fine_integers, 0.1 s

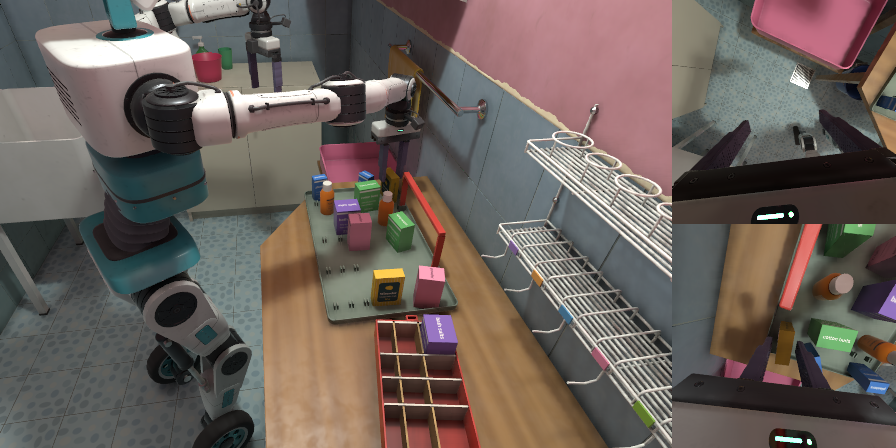R 631 -219 83, 0 0 -100, -94 34 0, 44. L 521 257 226, 0 0 -100, 0 -100 0, 128. Base. Camera -160 -888 687, 52 60 -61, 76 -65 2
63127,-21944,8306,-18014,25728,-8,4367,52082,25725,22570,31414,23,-1,12800,0,0,0

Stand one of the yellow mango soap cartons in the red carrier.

63114,-21951,7863,-18002,25730,-33,4367,52079,25699,22576,31416,28,4,12800,-1,4,4
